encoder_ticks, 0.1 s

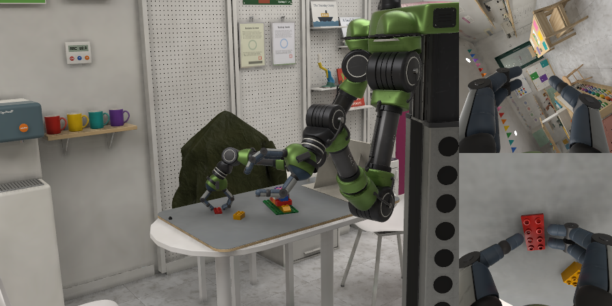R joints 18 21 72 20 -58 148, 638 -366 749, -1 0 -100, -99 -15 1, 33, tips 0 -26 130, 12 25 130, -12 25 130. L joints 46 12 135 0 -107 -45, 491 550 1113, 91 28 -29, -39 38 -84, 43, tips 0 30 145, 12 -29 146, -12 -29 146. Torso joints 589. Base. Camera 512 1730 1422, 3 -98 -20, -100 -2 -4
2251,2284,2870,2273,1389,3737,33,0,-26,130,12,25,130,-12,25,130,2571,2183,3585,2052,834,1532,43,0,30,145,12,-29,146,-12,-29,146,589,0,0,2048

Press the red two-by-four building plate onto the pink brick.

2251,2284,2871,2273,1389,3737,24,0,-21,130,12,20,131,-12,21,131,2571,2183,3585,2052,834,1532,43,0,30,146,12,-30,146,-12,-30,146,589,0,0,2048
